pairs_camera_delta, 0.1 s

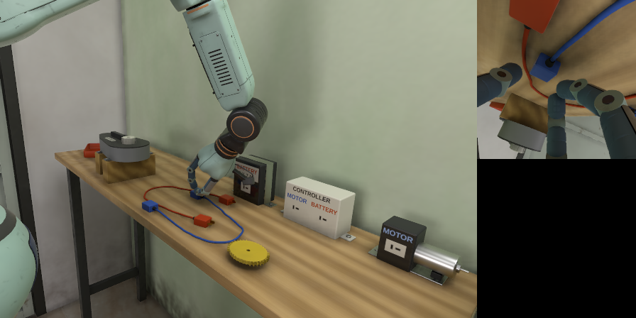R -104 71 831, -49 62 62, -69 17 -71, 26, tips 0 -45 147, 7 4 147, -7 4 147. Base. Camera 335, 5 -96 -26

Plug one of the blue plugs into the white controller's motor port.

position x=-10 y=+9 z=+11 rotation rx=+0.0 ry=+0.0 rz=-0.1 grip=-1 index index_x=-1 index_y=+0 index_z=+0 middle middle_x=+1 middle_y=+0 middle_z=+0
